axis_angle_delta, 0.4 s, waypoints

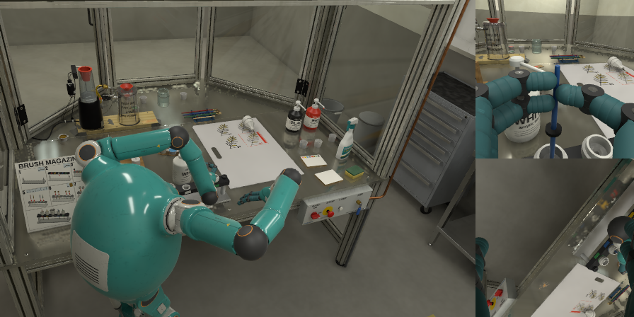R 244 -380 343, 4 41 -91, -20 90 39, 126, tips 0 -75 146, 12 74 147, -12 74 147. L 467 42 231, 71 71 1, 71 -71 -1, 0, tips 0 10 129, 12 -6 131, -12 -7 130. Base. Camera -732 -820 1334, 71 40 -58, 56 -82 11

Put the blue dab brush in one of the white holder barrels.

right position: 0.0 0.0 0.0; rotation: -0.80 0.41 -0.44 0.9; thumb: 0.0 0.0 0.0; index: 0.0 0.0 0.0; middle: 0.0 0.0 0.0
left position: 0.0 0.0 -4.7; rotation: -0.71 0.69 -0.12 1.1; gripper: 0.0; thumb: 0.0 -0.5 -0.3; index: 0.0 0.3 -0.2; middle: 0.0 0.2 -0.2
base: 0.0 0.0 0.0
